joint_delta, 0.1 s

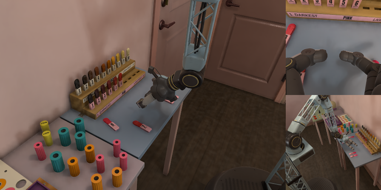R joints -16 60 -14 125 16 -43 107, 697 -50 872, 64 -25 -73, -34 -94 2, 24, tips 0 -25 158, 30 121 160, 0 23 161, -30 125 157. Torso joints 677. Camera 582 703 1464, 13 -79 -60, -98 -19 5

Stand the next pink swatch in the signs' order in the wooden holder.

R507467523486496638491501t500500500i500504496m500499500r500500500
